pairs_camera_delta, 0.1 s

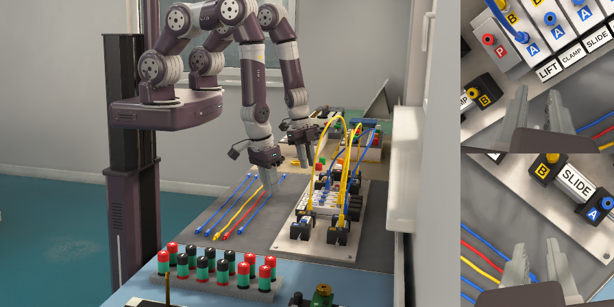R 116 95 1431, 22 92 32, 51 17 -84, 21. L 259 34 1684, 19 97 12, -88 22 -41, 21. Base. Camera 559, 0 -97 -23

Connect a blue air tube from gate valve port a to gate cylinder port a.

R: position x=-11 y=+1 z=+2 rotation rx=-5.7 ry=-5.8 rz=+4.9 | L: position x=-6 y=-6 z=+36 rotation rx=+6.4 ry=+3.7 rz=+4.1 | base forward=+0 left=+0 turn_left=+0.0
